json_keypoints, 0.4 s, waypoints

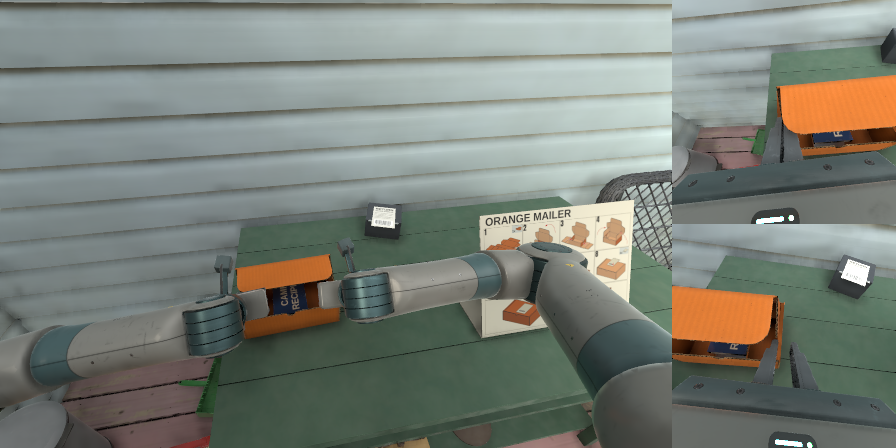R 584 -134 109, 68 -2 -73, -6 -100 -3, 22. L 603 94 118, 74 0 -67, 3 -100 3, 2. Base. Camera 141 -19 652, 78 -18 -60, -22 -97 0
{"right": {"points": [502.5, -131.5, 196.7, 585.1, -112.6, 109.2, 582.7, -154.6, 108.0]}, "left": {"points": [514.0, 94.0, 198.3, 603.5, 83.4, 118.3, 602.7, 105.4, 117.5]}, "base": [0.0, 0.0, 0.000]}

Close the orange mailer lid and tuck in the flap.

{"right": {"points": [529.5, -192.2, 285.0, 588.1, -158.3, 183.1, 604.2, -203.2, 188.7]}, "left": {"points": [513.8, 93.0, 198.1, 603.1, 83.3, 117.9, 602.4, 103.3, 117.2]}}
